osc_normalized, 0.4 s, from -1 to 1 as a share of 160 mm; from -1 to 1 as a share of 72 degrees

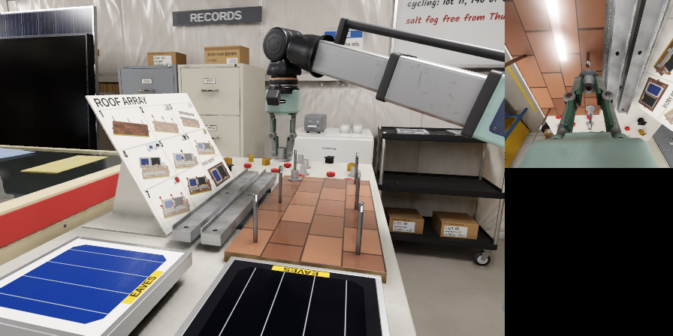R 380 604 1021, 0 0 -100, 0 100 0, 21. Base. Camera -409 461 1157, 94 26 -22, 26 -96 0

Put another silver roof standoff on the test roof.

[-0.078, -0.003, -0.005, 0.000, 0.000, 0.000, 0.76, 0.000, 0.000, 0.000]
